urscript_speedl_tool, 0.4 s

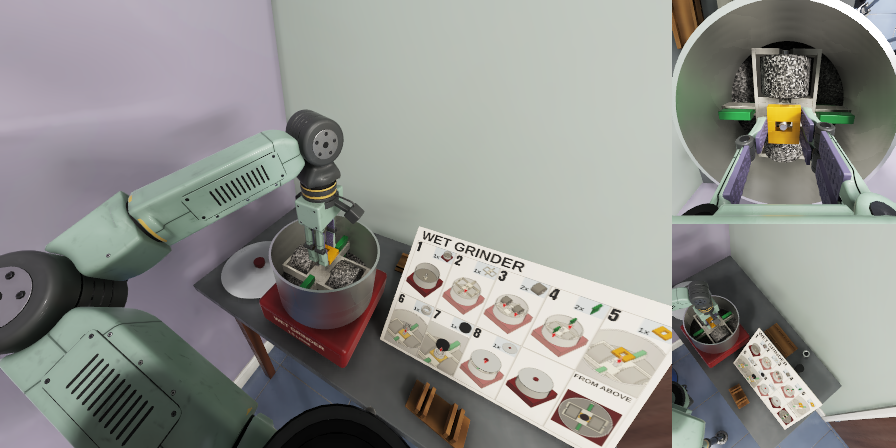R -25 353 357, 3 100 4, -51 5 -86, 39. Base. Camera 580, 0 62 78, 100 0 0

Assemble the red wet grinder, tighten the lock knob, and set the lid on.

speedl(in_tool([0.000, 0.001, 0.023, 0.00, 0.00, 0.00]), a=5)
rq_move(255)
set_base([0.000, 0.000, 0.000])
